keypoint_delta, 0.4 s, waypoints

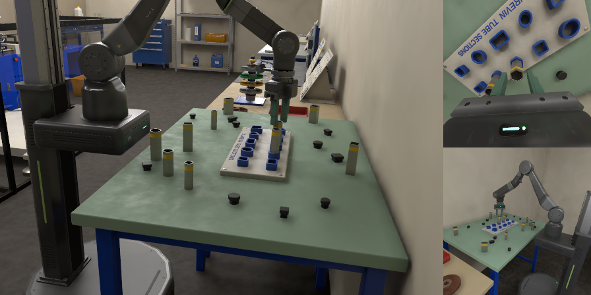R 185 319 1174, 0 100 0, 66 0 75, 43. Base. Camera 431, 1 33 94, 100 -3 0

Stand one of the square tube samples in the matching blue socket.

R554462461510501492502501498 B500501500
